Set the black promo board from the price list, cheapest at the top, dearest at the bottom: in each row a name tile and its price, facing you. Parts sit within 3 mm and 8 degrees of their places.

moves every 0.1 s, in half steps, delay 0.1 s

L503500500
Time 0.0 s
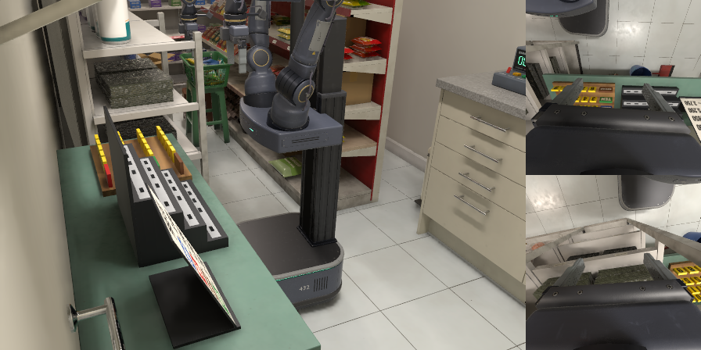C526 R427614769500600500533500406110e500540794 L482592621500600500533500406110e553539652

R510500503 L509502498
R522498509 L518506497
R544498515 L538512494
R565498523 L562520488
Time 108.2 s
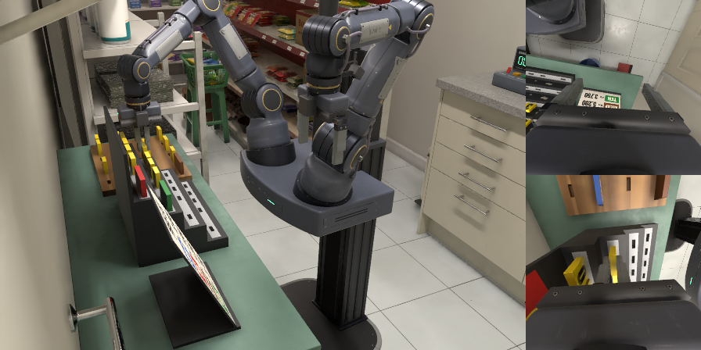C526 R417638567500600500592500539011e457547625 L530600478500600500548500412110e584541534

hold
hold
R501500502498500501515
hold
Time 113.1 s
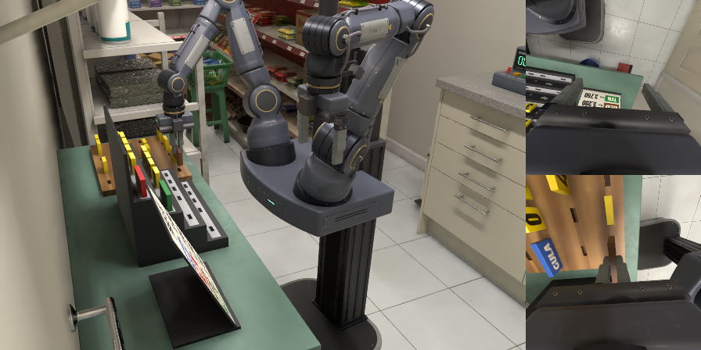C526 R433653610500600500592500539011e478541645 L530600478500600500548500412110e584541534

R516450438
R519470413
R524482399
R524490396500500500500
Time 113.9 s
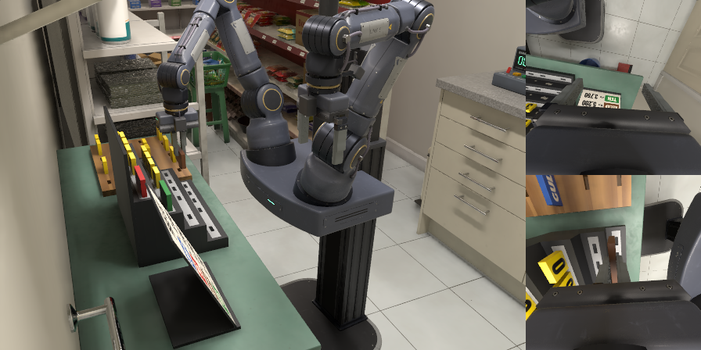C526 R442644572500600500592500539011e469542634 L530600478500600500548500412110e584541534

R524496399e458518431
R524496399
R524496399
R526494395
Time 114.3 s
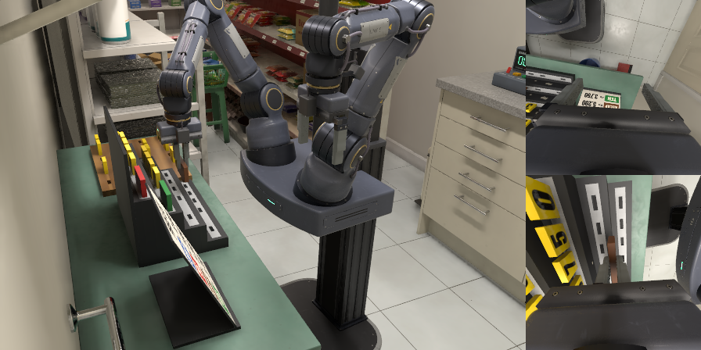C526 R447643549500600500592500539011e460546618 L530600478500600500548500412110e584541534

R524494399
R524494396
R524496402
R522498413
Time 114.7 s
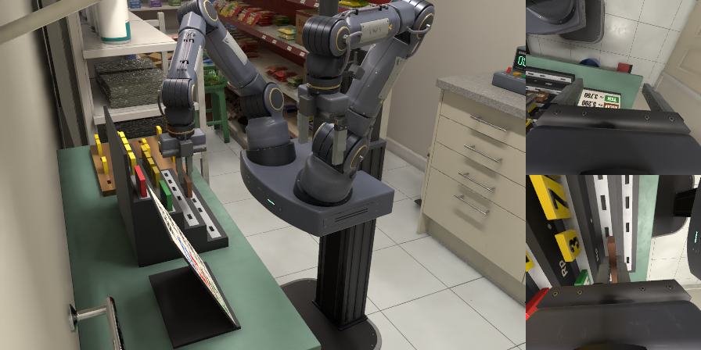C526 R453642523500600501592500539011e457553595 L530600477500600500548500412110e584541534

R518502428
R510512460
R503520488
R501514502
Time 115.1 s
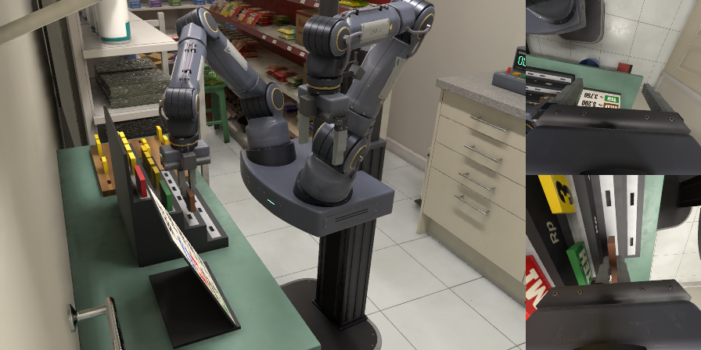C526 R455645512500600500592500539011e457557585 L530600477500600500548500412110e584541534

hold
hold
hold
R501508502
R501518502
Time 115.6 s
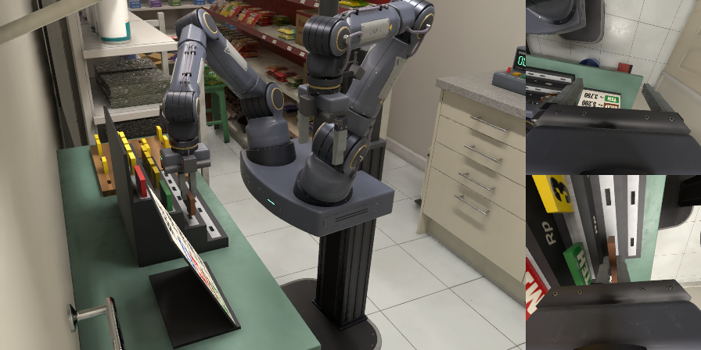C526 R455646513500600500592500539011e457557585 L530600477500600500548500412110e584541534

R502522503
R502520503
R500518503
R501514502
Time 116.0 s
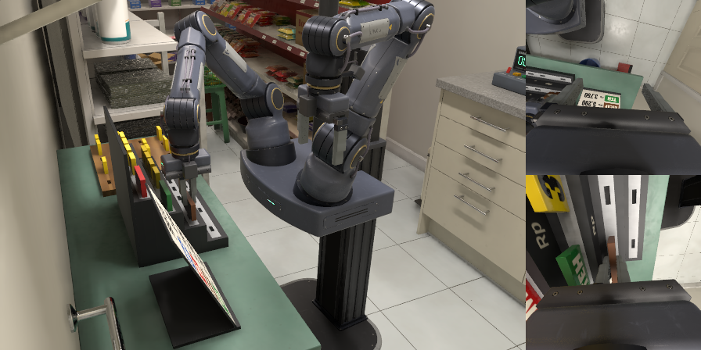C526 R455650513500600500592500539011e457559584 L530600477500600500548500412110e584541534

R501508502
hold
R501500504
hold
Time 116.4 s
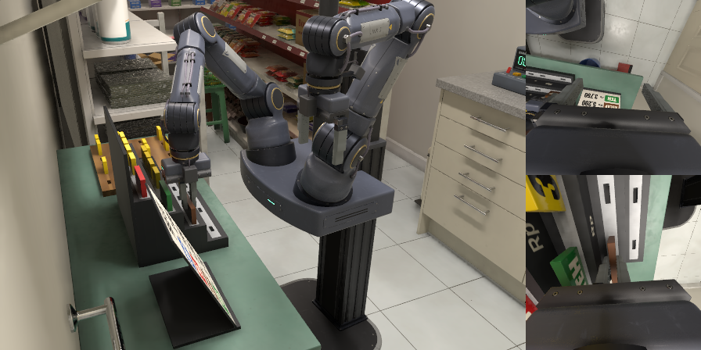C526 R455652512500600500592500539011e456560583 L530600477500600500548500412110e584541534

R500500503500500500515
hold
hold
hold
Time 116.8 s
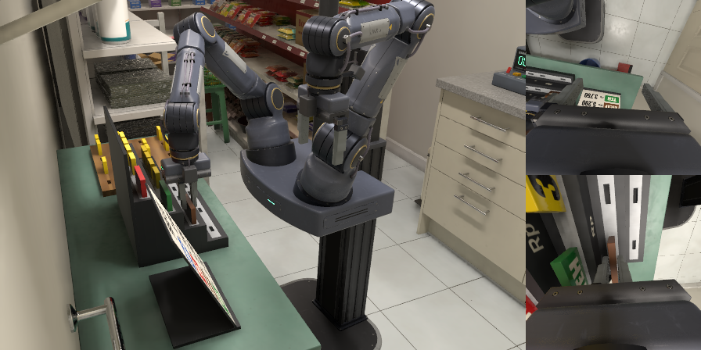C526 R455652513500600500592500539022e456560583 L530600477500600500548500412110e584541534

R502498503
hold
hold
hold
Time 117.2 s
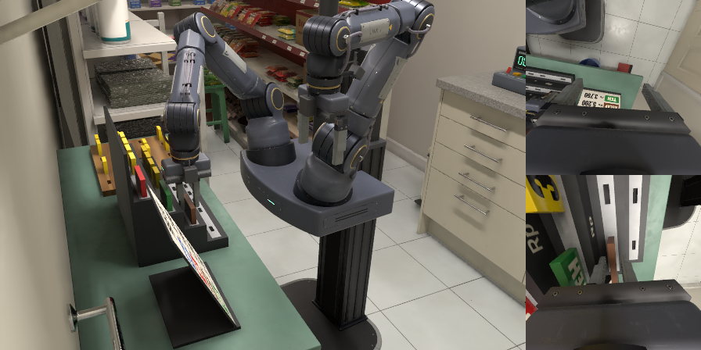C526 R455652513500600500592500539026e456560583 L530600477500600500548500412110e584541534

R501480502
R499462506
R493454523
R483458548
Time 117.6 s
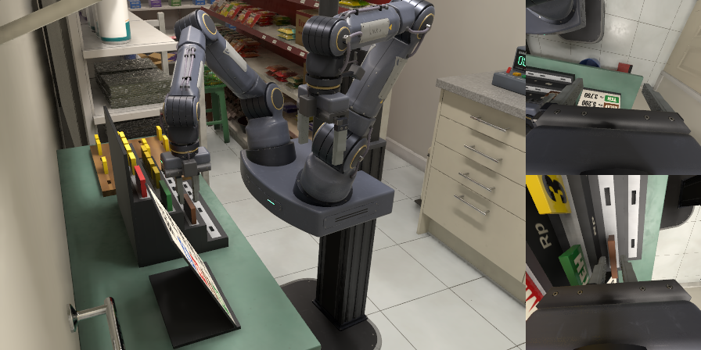C526 R455646514500600500592500539026e457557587 L530600477500600500548500412110e584541534

R474472575
R466490594
R463498603
R463498603
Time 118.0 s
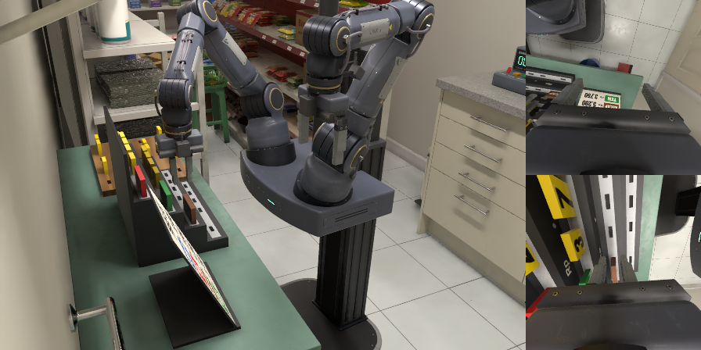C526 R448643531500600500592500539026e456552599 L530600477500600500548500412110e584541534

R465498602
R463498606
R463498603
R463500603
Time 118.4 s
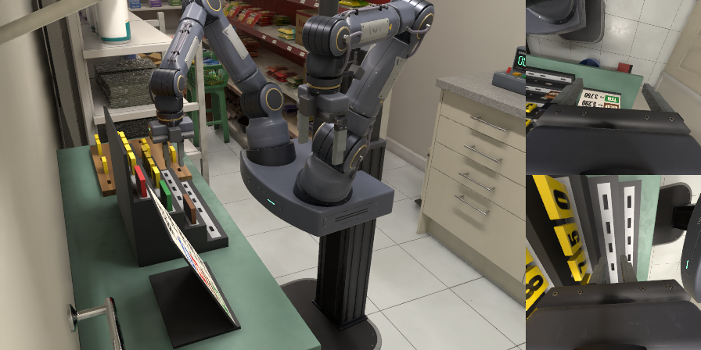C526 R439642556500600499592500539026e460546622 L530600478500600500548500412110e584541534

R463500601
R462498602
R462498602
R462500602
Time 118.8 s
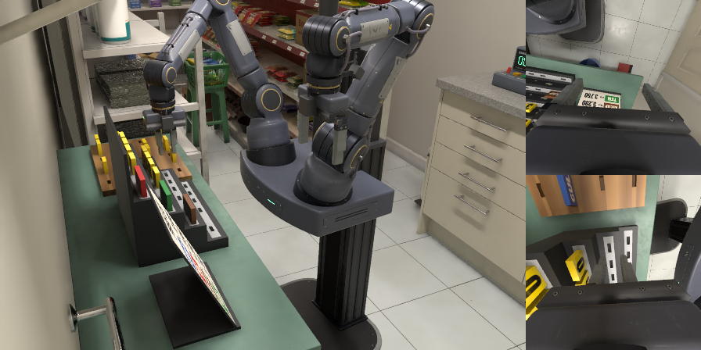C526 R430642578500600499592500539026e466544635 L530600478500600500548500412110e584541534

R459506601
R456512598
R455518599
R454520598
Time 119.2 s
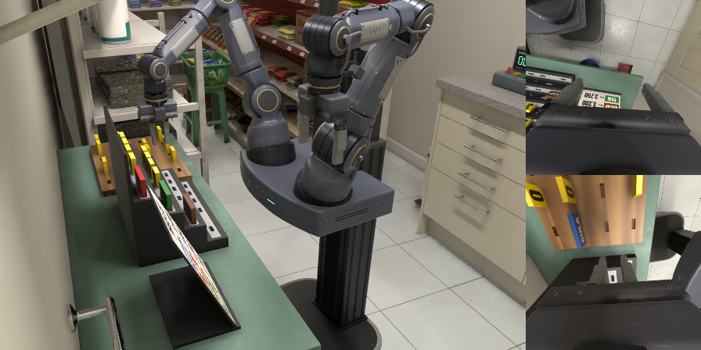C526 R421645600501600499592500539026e471543642 L530600478500600500548500412110e584541534

R454520595
R454520595
R452520596
R454520595
